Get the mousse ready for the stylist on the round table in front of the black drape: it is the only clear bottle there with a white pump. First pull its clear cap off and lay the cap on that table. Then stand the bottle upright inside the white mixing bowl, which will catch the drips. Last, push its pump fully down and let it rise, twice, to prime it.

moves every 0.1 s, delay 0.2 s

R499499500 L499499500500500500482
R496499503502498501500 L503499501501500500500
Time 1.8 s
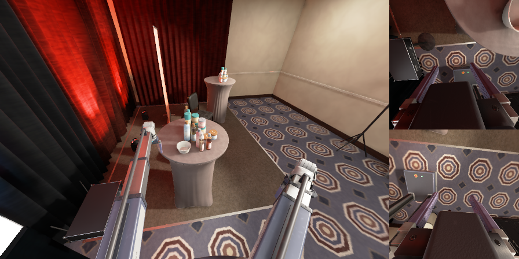C536 R625684343500600500599500516080e607621325 L425684424500600500599500516080e429621399

R491499508504496502500 L508499502503501500500
R485498514507492503500 L516499504506502500500
R479497520510489505500 L521498505508502500500
R475496524512488506500 L525497507510503500500
R473494526513487506500 L527497507510503499500
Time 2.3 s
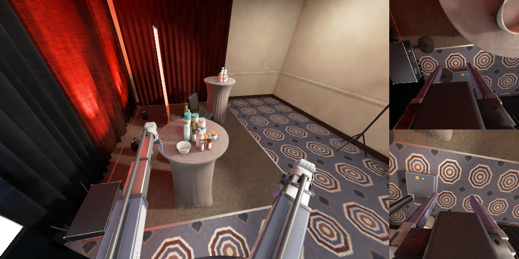C536 R621684347497600506597502524080e606621325 L429684426500600505599499515062e432621398

R472492526514486506500 L527496508510503499500
R471490526514486507500 L527495508511503500500
R471489526514486507500 L527494508511503500500
R472487526514486507500 L528493507511503500500
R471486526514486507500 L528493508510503499500
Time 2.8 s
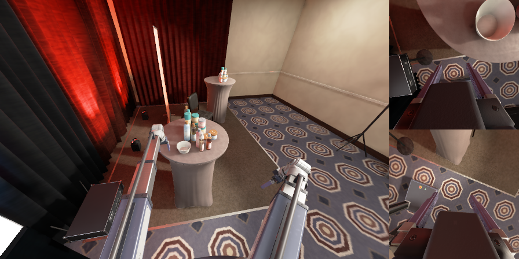C536 R607681360482595526588504547080e602621325 L443682430501597523600497509062e443621391

R471484526514486507500 L528492508510503499500
R470483526514486506500 L528491508511503499500
R471482525514486506500 L528490508511503500500
R471481525513486507500 L528489507510504500500
R471479525513485507500 L528489507510504500500
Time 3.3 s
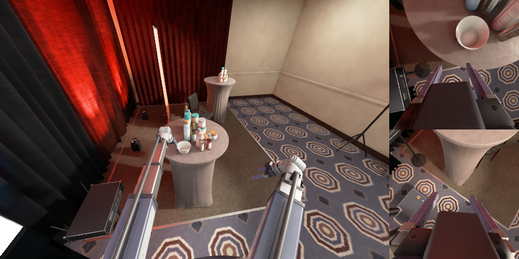C536 R593674373463584541574500567080e600621328 L457679434503592540600495504062e454621385

R471478525514485507500 L528488507510503499500
R471478524514486507500 L527488508511503499500
R470477524514487507500 L528487508511503499500
R470476524514486507500 L528486508510503500500
R471475523513486507500 L528485507510503500500
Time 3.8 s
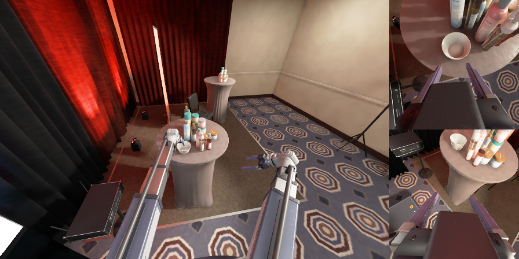C536 R578664386443568546555490583080e599621336 L471674438506583555600495497062e465621379

R471475524513486507500 L528485507510504499500
R471475523514486507500 L528485507510504499500
R470475523514486507500 L528484507510503499500
R471475522514486507500 L528483507510503500500
R471475523514486507500 L529482507511503500500
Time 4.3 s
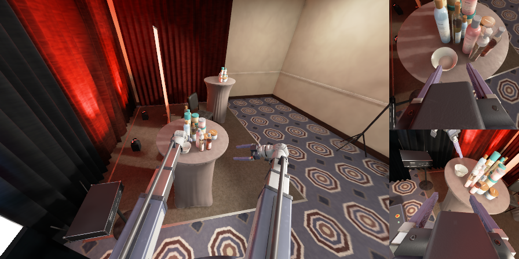C536 R564653398425550544536475590080e597621348 L486667442510573568599496490062e475621375

R471475523514486507500 L529482507511504499500
R471475522513486507500 L528482507510504499500
R471475522513485507500 L528482507510504499500
R471476521513485507500 L528481506510503500500
R473478520513487507500 L527481506510503500500
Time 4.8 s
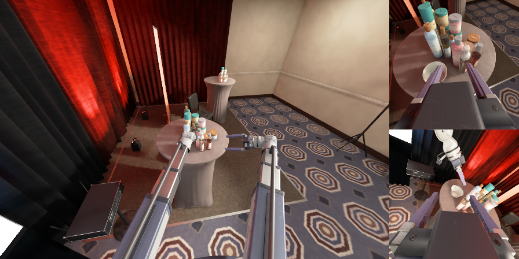C536 R550641409411531533518457589080e594621364 L501659446515560579599497484062e485621372

R475480518512488506500 L525482505509503499500
R480484515510490505500 L521485504507503499500
R484488512507492504500 L515488503506502499500
R490492506505495503500 L508492502
R495495502 L503496500
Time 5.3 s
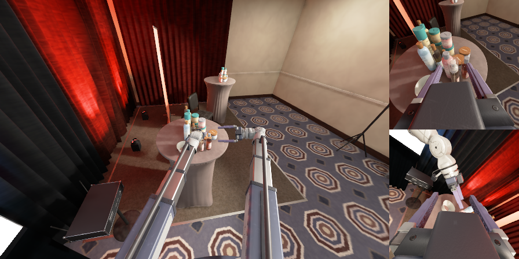C536 R538632419403517518504441581080e589621383 L513651449519548586598499479062e493621371

hold
hold
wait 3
R499499498 L498498499
L498498498501500500500
hold
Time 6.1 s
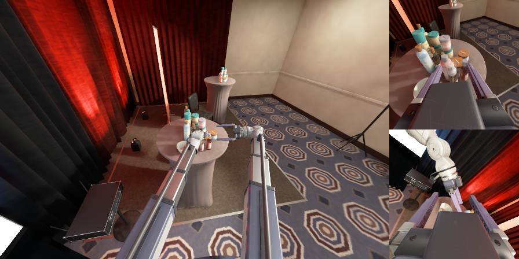C536 R536631420402515515503439579080e588621387 L515650449520546587598500478062e495621371

hold
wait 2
R498502499e499504500 L499502500e500504500
R498508499e499510500 L499508500e500510500
R499516499e500517500 L499516499e500517500
R499522499e500522500 L499522499e500522500
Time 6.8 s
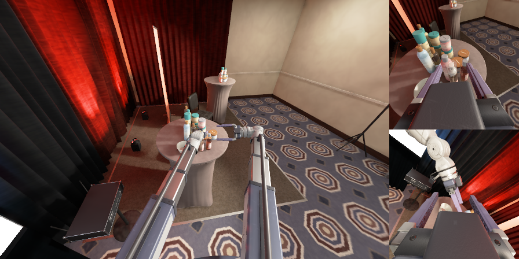C536 R536631420402515515503439579080e588621387 L515650449520545587598500478062e495621370

R499527499e500524500 L499527499e500524501
R499530499e499525500 L499530499e500525503
R499528500e500524500 L499528499e500524502
R499526499e500524500 L499526499e500524501
R499526499e500524500 L499526499e500524501
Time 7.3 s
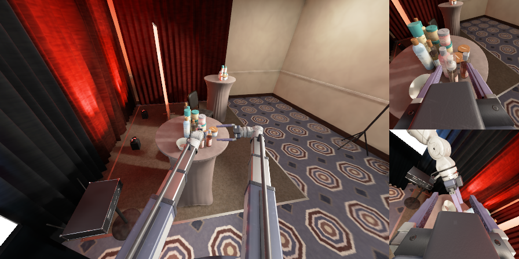C536 R536632420402516515502439579080e588621387 L515650449520546587598500478062e495621371

R499525499e500524499 L499526499e500524501
R499525499e500524500 L499526499e500524501
R499526499e500524500 L499526499e500524501
R499526499e500524500 L499526499e500524501
R499525499e500524500 L499526499e500524501
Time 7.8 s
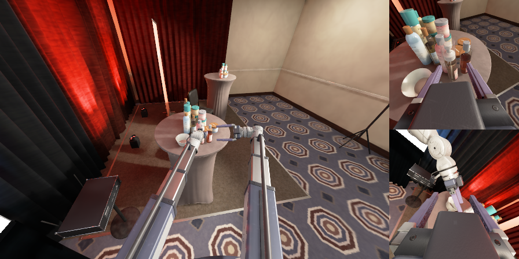C536 R536632420402516515502439579080e588621387 L515651449519547586598500478062e495621371

R499524499e500524500 L499525500e500524501
R499524499e500524500 L499524500e500524500
R499522500e501524500 L499521499e500524499
R500516500e501521500 L499516499e500521498
R500509499e501512500 L500509499e500512499
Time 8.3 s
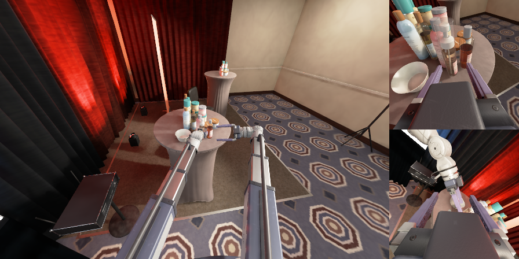C536 R536632420402516515502439579080e588621387 L515651449519546586598500478062e495621371

hold
hold
hold
hold
L496499507
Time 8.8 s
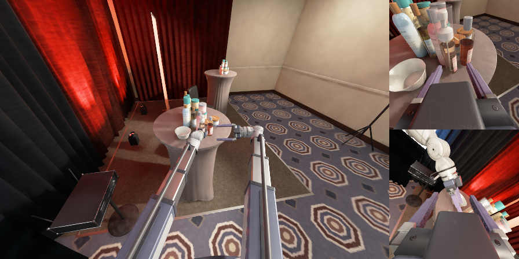C536 R536631420402515515503439579080e588621387 L515650449520545587598500478062e495621370

L494499517
L496499530
L500499538
L502499536
L503498527
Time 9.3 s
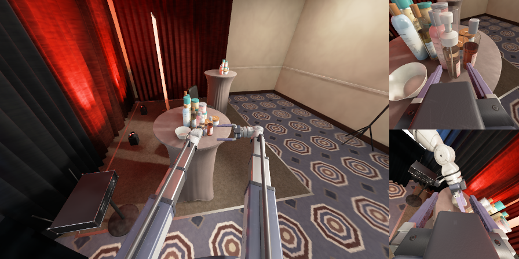C536 R536631420402515515503439579080e588621387 L514650457520545587598500478062e494621377

L503498517
L502498510
L501498505
hold
L499498499500500500477
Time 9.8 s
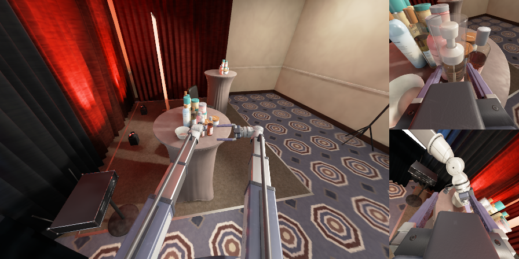C536 R536631420402515515503439579080e588621387 L515650469520545587598500478062e496621389

hold
hold
hold
hold
hold
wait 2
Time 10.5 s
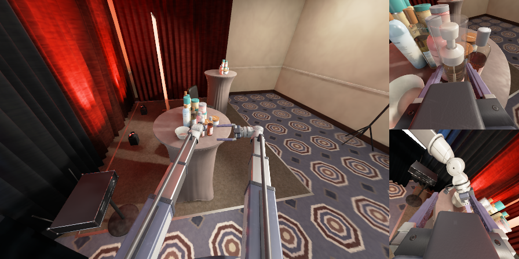C536 R536631420402515515503439579080e588621387 L515650469520545587598500478054e496621390

hold
hold
L499499499500500500493
hold
hold
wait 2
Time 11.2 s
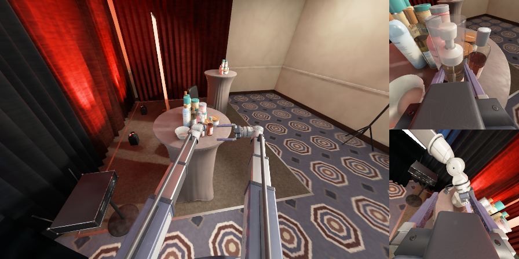C536 R536631420402515515503439579080e588621387 L515650469520545587598500478044e496621390

hold
L498494494502501500504
L497489488505502501500
R498498499 L496485479508504504500
R498498499 L495484473509506507500
L495487468508508510500
R498499500 L495491467507510513500
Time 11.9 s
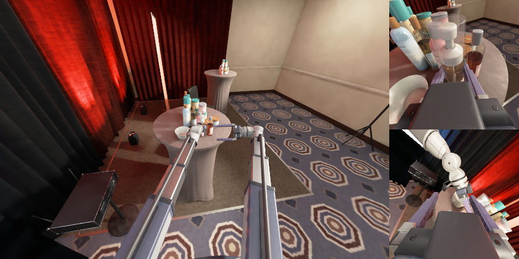C536 R536631420402515515503439579080e588621387 L514646463521539589597505475044e494621385

R497499500 L497494468506511515500
R497499500 L498497470505511515500
R496499499500500499500 L499499472505511516500
R495500499 L499501474504511516500
R494500500 L499502476504510516500
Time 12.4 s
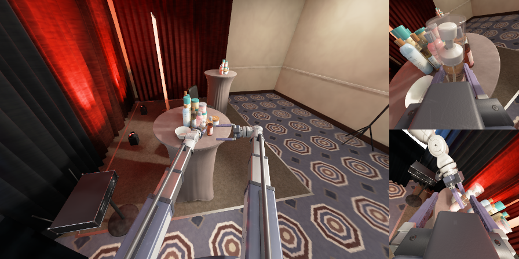C536 R535631420402515515503439579080e588621387 L513643448529535589587530460044e489621369

R493500500 L500503478504510517500
R491501501500500499500 L501504481504510517500
R489501501 L502504484503510517500
R486502501500500498500 L503505487503510516500
R484503501 L504504490504510516500
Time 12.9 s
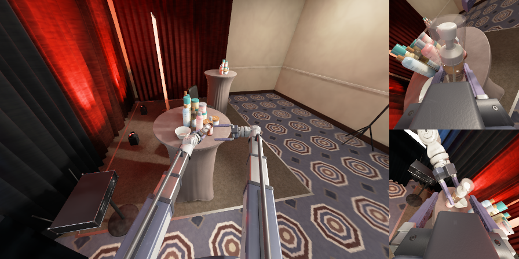C536 R532632421402516515502439579080e585621387 L514646437534538586566556449044e486621360

R482503502499500498500 L505504495504509515500
R481503502499500498482 L506503499504508514500
R484503501 L506502502503506510500
R487502501500501498500 L505501502502504507500
R492501500 L502499501
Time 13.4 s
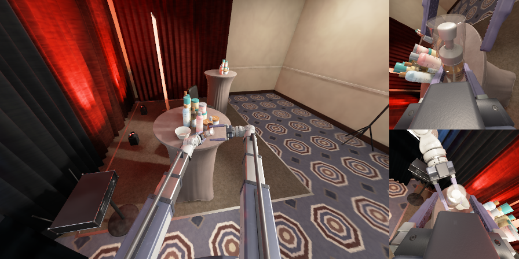C536 R524634422403519515500440580080e578621388 L516648435536543583540573445044e487621358

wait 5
R499498499500500500477
hold
hold
hold
hold
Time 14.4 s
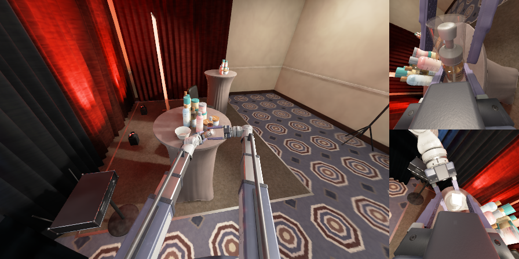C536 R521635422403521515500440580062e575621388 L517649435536543583536575445044e488621359

hold
L500498500500500500500
hold
R500499499500499500500 L499499500
R501498498500499500490 L498500500500500501500
R502497497500500501500 L497501500
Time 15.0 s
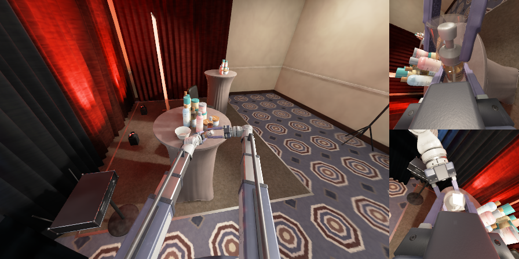C536 R521634422403520516500440580045e575621388 L518648435537543583536576445044e488621359

R504495495499500502500 L496502501499500502500
R508491493499500503500 L493503503499500504500
R511490493499500504500 L493503504500500505500
R512489493499500505500 L493504504499500505500
R513488492499499505500 L492504504499500505500
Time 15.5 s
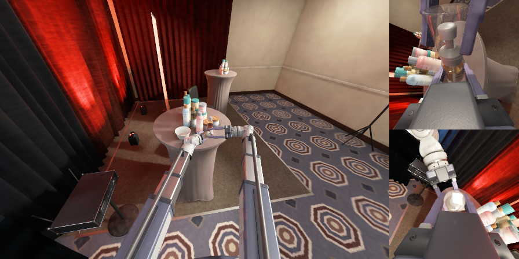C536 R523633421403519515501441581045e577621387 L517650436535545582534576444044e488621360

R513492494498501503500 L489501503499500501500
R511502498495503499500 L485495500500499494500
R506513505491504495500 L482489497500499488500
R501522510488505491500 L481485494500499484500
R496527515487506489500 L480483494500499482500
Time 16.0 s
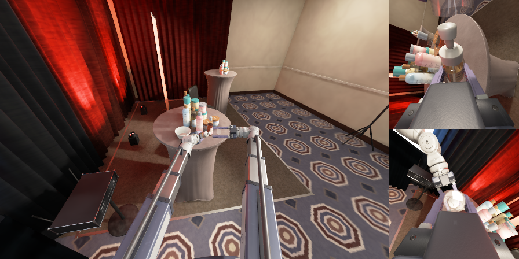C536 R530630419402514516506444583045e582621385 L512651438534547582532576443044e484621363

R493529516486506488500 L479482495500499481500
R490528517486506488500 L479482496499499481500
R488527518487506489500 L478481497499499481500
R486525518488506489500 L478481499499499481500
R485524518488505490500 L478481501499499481500
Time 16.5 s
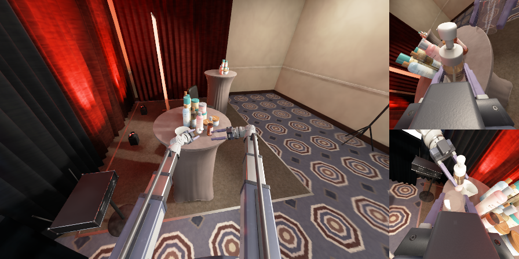C536 R528643426408534520506463593045e578621390 L502644436545535582554562443044e471621360

R484523518488505490500 L477481504499498481500
R483522518488505490500 L476481506498498481500
R482521517488505490500 L475482510498498482500
R481521517489505490500 L474482514497499481500
R480521517490505489500 L473484521496499482500
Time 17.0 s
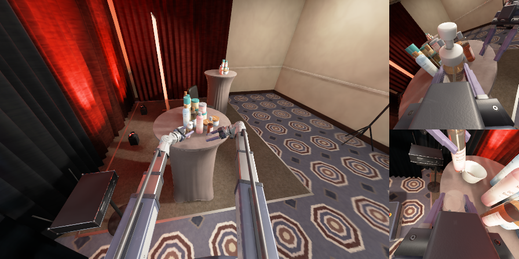C536 R521656436418554518510482598045e567621400 L491635437552521582573539444044e458621360

R479521516490505488500 L472486529495499482500
R482519513492504489500 L473490534495498484500
R487515509494503490500 L477494535495498488500
R492511504496501492500 L484497530496499492500
R496508501498501494500 L489499523497500495500
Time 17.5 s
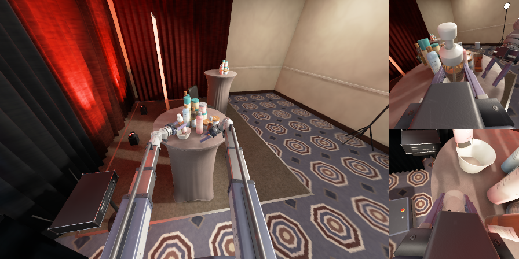C536 R511666444431571513516498599045e552621411 L478629449556511582582511443044e445621372

R498504499499500496500 L493499515498500497500
R499502499 L496499509
R500500499500500499500 L498499504
R500499499500500499500 L499499501499500500500
hold
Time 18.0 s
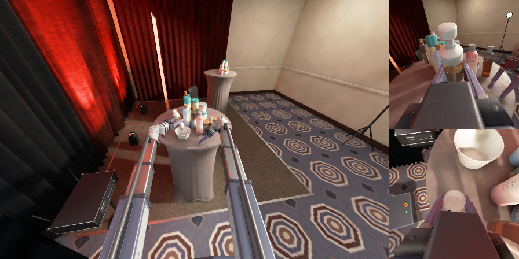C536 R509670445438578511517500598045e546621413 L472628461556511582583500444044e440621384

L500498498500500500500
hold
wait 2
L501498498
R501499498
L501498498
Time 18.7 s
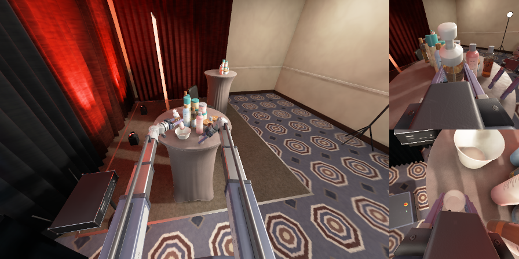C536 R509671445439579511517500598045e546621413 L472629461556511582583500444044e440621385

hold
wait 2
R500499499500500500500
R500500499500500499519
hold
hold
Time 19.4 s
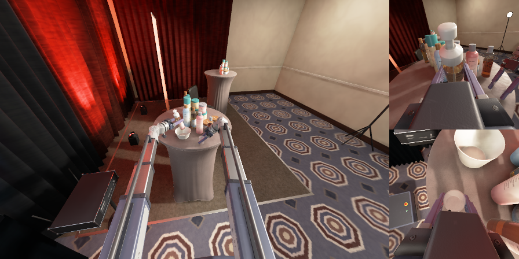C536 R509671445439579511517500598045e546621413 L472629461556511582583500444044e440621384

hold
hold
hold
L500499499500500500500
R502495499500500503500 L502504500498500501500
R505490499501500507500 L504511502495500503500
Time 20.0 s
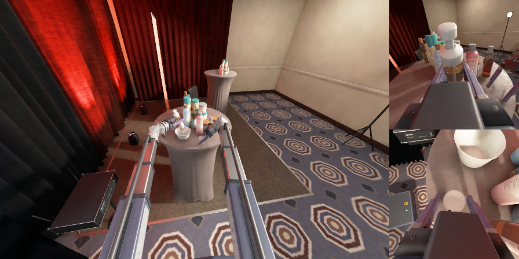C536 R509671445440579511517500598064e546621413 L472629461556511582583500444044e440621384

R506483499502501511500 L506518505493500505500
R505477499503501514500 L506523507491500507500
R500470502504501517500 L506525508490500507500
R495466505505502519460 L505525507489500507500
R488462508505503520460 L505522506490500506500
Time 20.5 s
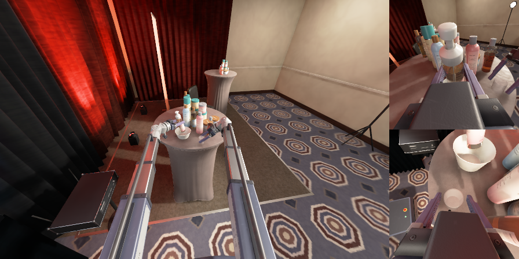C536 R511666445430570513518500598064e552621412 L474636463555522581583500444044e442621388

R483461509505503520460 L504518505492500505500
R478459511506503519500 L503513504494500504500
R475458512506503519460 L502509503496500503500
R472456513505504520460 L501505501497500502500
R471456514505504520460 L501503500498500502520
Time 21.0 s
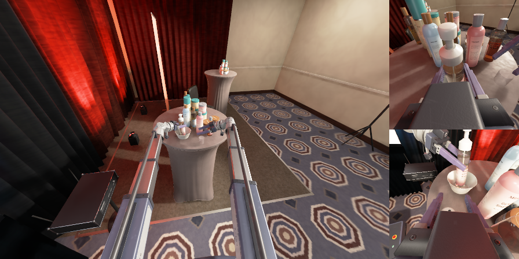C536 R505649450412543521523499597051e557621411 L477646467552539576583500444044e446621394

R470455515505504520467
R470455515505503519500
R474459513505502518500
R478463510504502516500
R485471508503502512500
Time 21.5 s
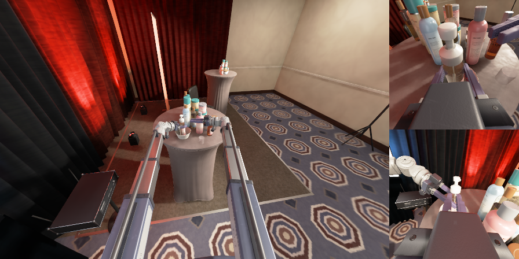C536 R491628458405510529529499596006e549621414 L477649468551543575583500444047e447621396

R490478505503501509500
R495487502
R498494499501500502500
hold
hold
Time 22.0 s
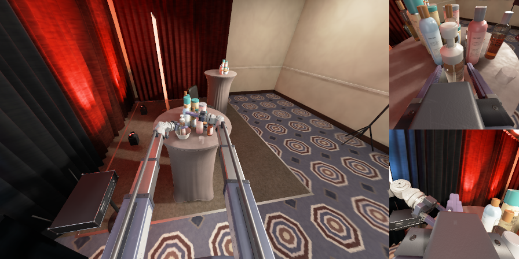C536 R483616462405490531531500595000e542621417 L477649468551543575583500444064e447621396

hold
R490499502 L496498493500500500500
R480500505 L492497486501500499500
R472501507500500499500 L486495479
R472502507499500498500 L482495475502500499500
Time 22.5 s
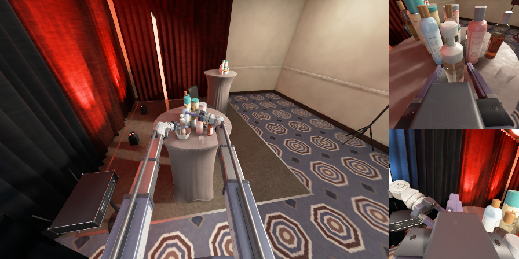C536 R481615462405490531531500595000e541621417 L476649466551543575583500444064e446621395

R477504505499500497500 L480494471502500499500
R485506503499500497500 L480494469502500499500
R493509501499500495500 L479494469502500499500
R498511500498500495500 L481494470502500499500
R500511500498500494500 L481495472502500499500
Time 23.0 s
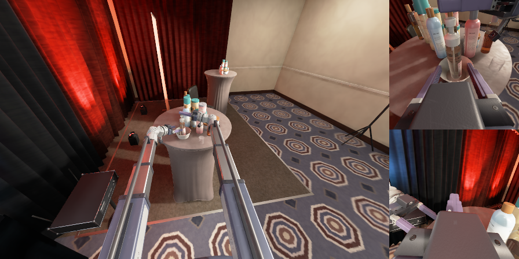C536 R470618465405494531531500595000e531621421 L467646453552540576583500444064e439621382

R500511500498500494500 L484495474
R500513500498500494500 L486497480501500499500
R500513501498500494500 L491498487
R500511501 L494500494
hold
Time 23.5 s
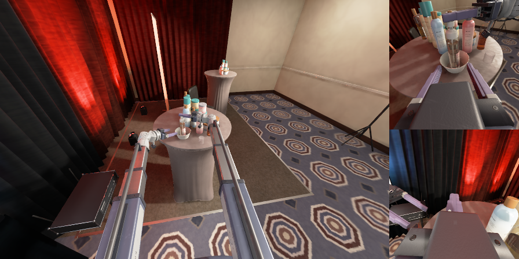C536 R470623466405502531531500595000e531621422 L459644441552537577583500444064e432621370

hold
hold
hold
hold
R500497501501500501500
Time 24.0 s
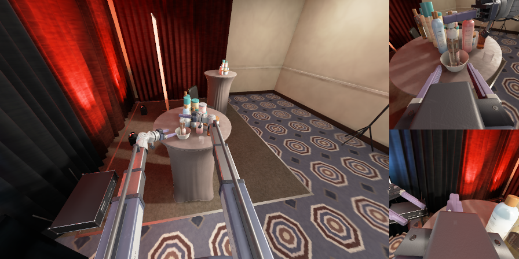C536 R470624466405504531531500595000e531621423 L458644440552537577583500444064e430621368

R500489500502500505500
R500485500502500507500
R501485499502500506500
R500488499502500505500 L500498500
R501494498501500502500
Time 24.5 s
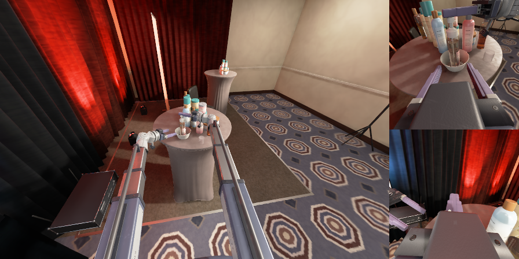C536 R470619466405496531531500595000e531621421 L458645440552537577583500444064e430621367

R500502499499500498500
R500509499498500495500
R500512500498500494500
R500513500498500493500
R500514501498500493500
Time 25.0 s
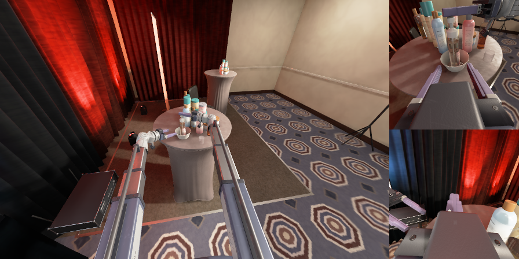C536 R470620466405498531531500595000e531621421 L458645440552537577583500444064e430621367

R500515501498500493500
R500512502
hold
hold
hold
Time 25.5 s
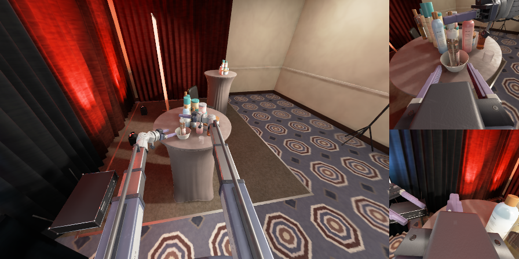C536 R470624467405504531531500595000e531621423 L458644440552536577583500444064e430621368

R500509502499500496500
R500512502
R500512502499500495500
hold
hold
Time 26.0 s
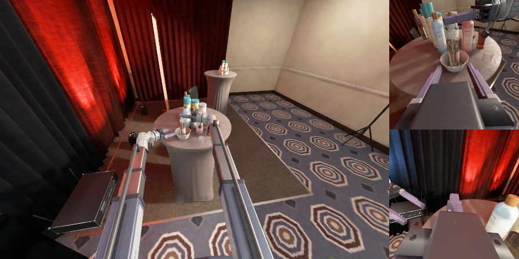C536 R470624467405505531531500595000e530621424 L458644440552536577583500444064e430621369

R500503504500500500510
R500503504500500500505
R500504504499500499500
hold
hold
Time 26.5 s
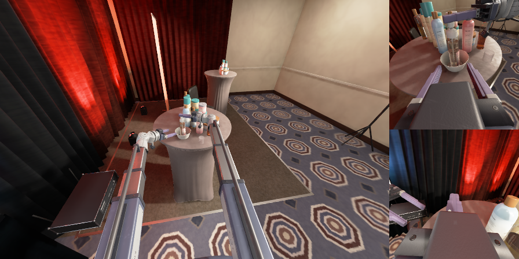C536 R470623467405503531531500595000e531621422 L458644440552537577583500444064e430621368

hold
hold
hold
hold
hold
